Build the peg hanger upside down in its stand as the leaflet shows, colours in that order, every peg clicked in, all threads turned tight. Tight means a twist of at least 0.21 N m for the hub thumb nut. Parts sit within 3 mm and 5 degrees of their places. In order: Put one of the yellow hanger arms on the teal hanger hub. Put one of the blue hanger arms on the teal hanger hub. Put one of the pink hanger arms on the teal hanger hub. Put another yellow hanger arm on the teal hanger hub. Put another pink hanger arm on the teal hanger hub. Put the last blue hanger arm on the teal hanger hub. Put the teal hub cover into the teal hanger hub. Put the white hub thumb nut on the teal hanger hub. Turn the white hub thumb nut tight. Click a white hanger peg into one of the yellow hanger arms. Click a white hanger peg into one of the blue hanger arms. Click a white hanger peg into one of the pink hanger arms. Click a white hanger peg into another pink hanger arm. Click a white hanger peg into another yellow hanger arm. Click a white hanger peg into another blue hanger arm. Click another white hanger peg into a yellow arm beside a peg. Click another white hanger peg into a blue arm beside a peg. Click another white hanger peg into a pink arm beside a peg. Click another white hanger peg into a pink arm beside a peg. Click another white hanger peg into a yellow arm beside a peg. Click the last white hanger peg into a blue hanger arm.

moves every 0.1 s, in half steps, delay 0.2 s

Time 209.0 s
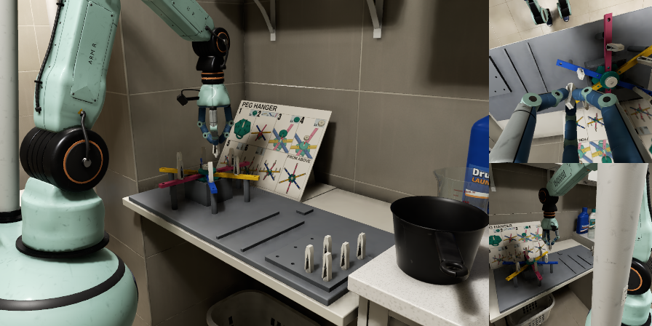C516 R473559525501600499498501600008t500488646i510506645m489507646e434458458

R399502591501488503500
R398502592502488501500
R400508591502488501500
R411526580501488503500i486492491m517485487
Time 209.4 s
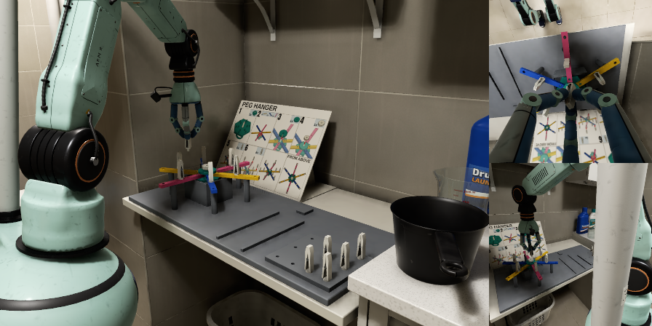C516 R452559544501600499489501599008t500488646i510506645m489507646e432461468

R424546568501490503500
R446558548
R467558531502496501500
R484542513
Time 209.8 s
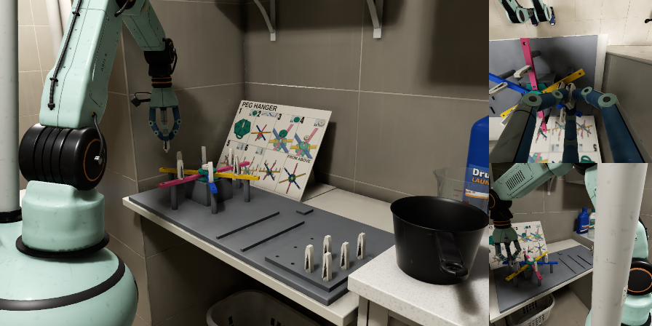C516 R435567559500600499483501599008t500488646i510506645m489507646e429467481

R497526503
R500512500t500511495i492495496m511488492
hold
R500500500502500501500t500511494
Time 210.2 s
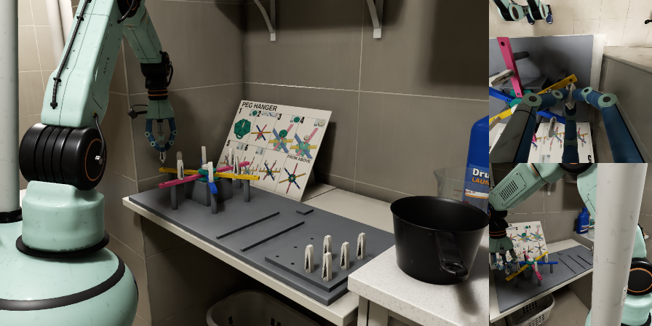C516 R434574560500600500481500598009t500488646i510506645m489507646e428469485

hold
R500500500
hold
hold
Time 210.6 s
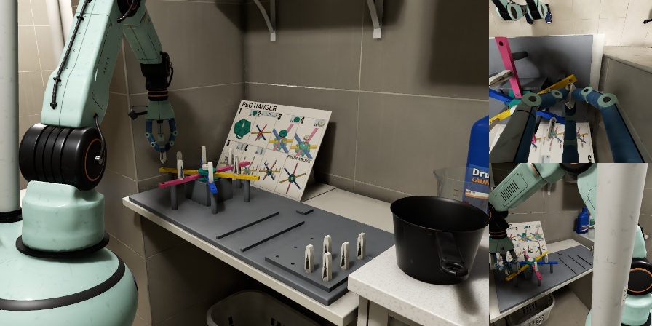C516 R434574560500600500481500598009t500487646i510506645m489506646e428469485

R497508501497502497500
R496514500493502495500
R496514500494502498500
R499512502
R502510501
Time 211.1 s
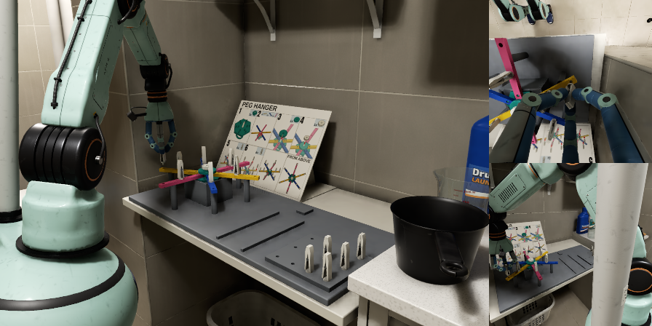C516 R433576561502600497482503598009t500487646i510506645m489506646e428471487

R502510501
R502510501
R500512500
Rt500513493m512488491
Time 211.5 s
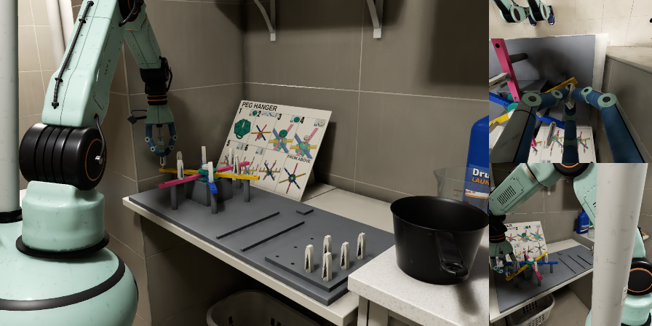C516 R433578561502600497483503598009t500487646i510506645m489506646e428471488

Rt500514493i490493494m514486490
Rt499516491i488492492m516485488
Ri487492492m517485487
R500506500
R500510500
R500514500
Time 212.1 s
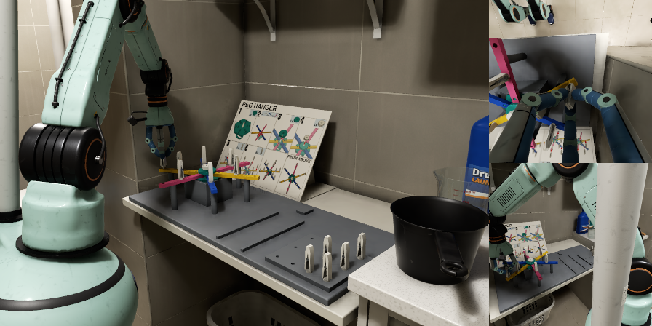C516 R433579561502600497483503598008t500487646i509505645m489506646e428471488

R500516500
R498516499
R498514499498500499500
hold
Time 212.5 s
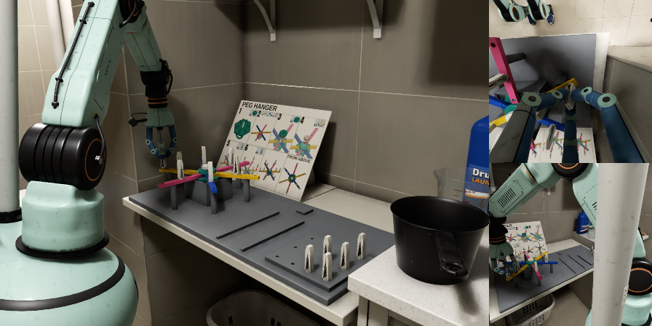C516 R433580561502600497483503598008t500487646i509505644m489506645e428472489

R500504500
R500500500t499516491i489492493
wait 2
R500500500t499511495i494496497m511490493
Rt500504498i498499499m504496498
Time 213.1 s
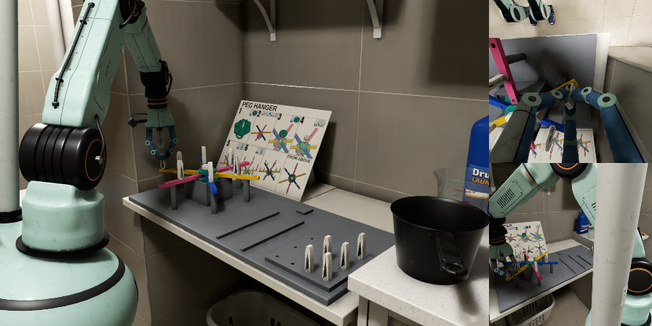C516 R433580561502600497483504598009t500487646i510506645m488506646e428472489

Rt500499500i501500500m499500500
R500498500t500497500i502501500m497501500
R500492500t500495500i504502500m496502500
R500482500t500482500i517510501m485509500
R503470499500502500500t500481500i517510501m483510500
R507462494500504500500t500486500m487508500
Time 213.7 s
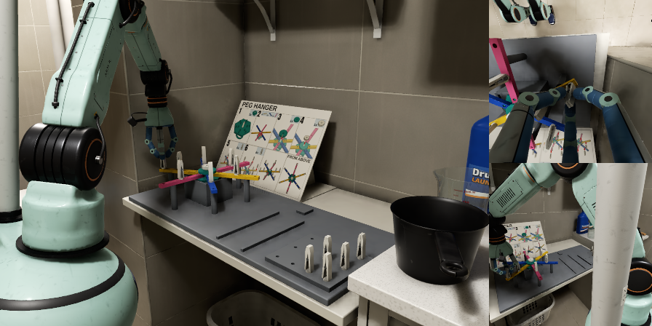C516 R433578561502600497483504598021t500480646i515508645m483509646e428471488

R521460478500514500500
R536462460500524500500
R557476438500538500500
R573492422500550500500i501501500
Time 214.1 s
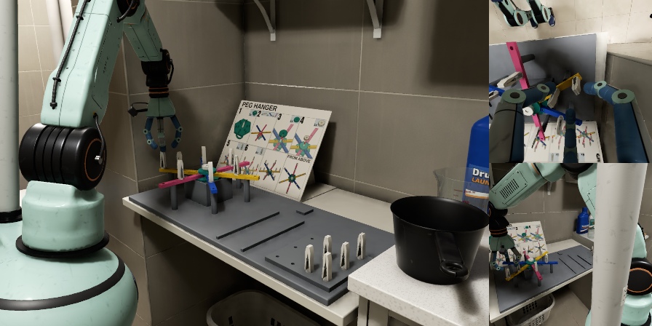C516 R437570556502600497493503600051t500466646i528516646m471517646e429467481

R584498411500556500500
R587500408500560500500
R588500405500560500500
R586500406498560499500
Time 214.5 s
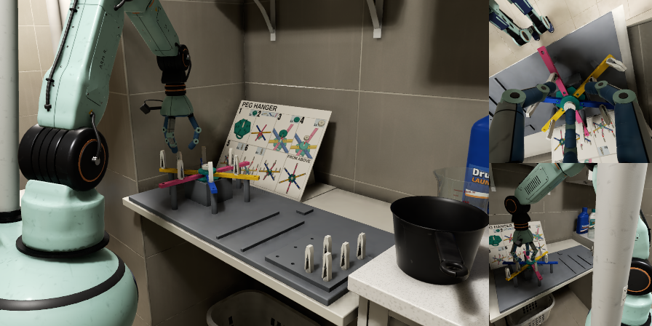C516 R455569538500600497533502594052t500466646i529517646m471517646e433461468

R586500406498560499500
R588500405499560497500
R588500405499560497500
R588500405499562497500
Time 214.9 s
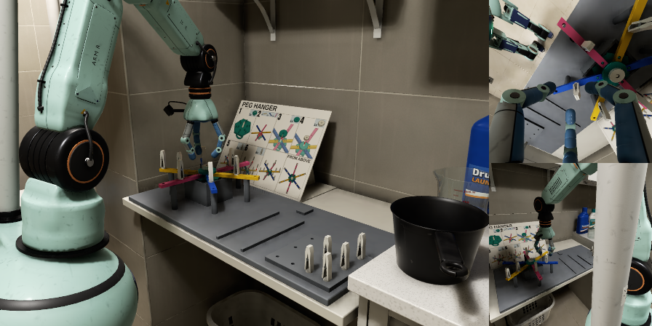C516 R476569514498600498575502566052t500466646i529517646m471517646e435458458

R589500407499560497500
R589500407498560499500
R588500406498560499500
R590500405499560497500
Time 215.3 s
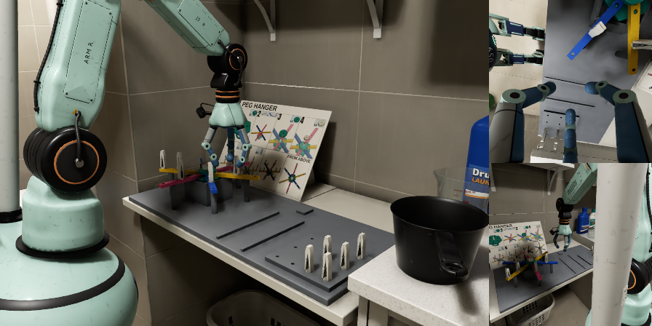C516 R492569496498600499595502531052t500466646i529517646m470517646e437457453

R590500405499560497500
R589502407499560497500
R588502406497560497500
R590502405497560497500
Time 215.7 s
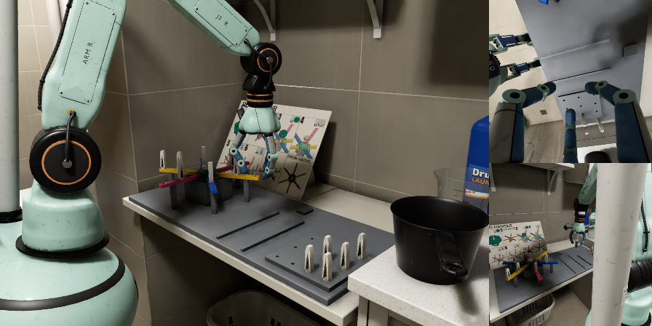C516 R512569475498600501599502486052t500466646i529517646m470517646e444459450

R590512405499560497500
R588528406498558499500
R576554419496552499500
R565574432497544497500
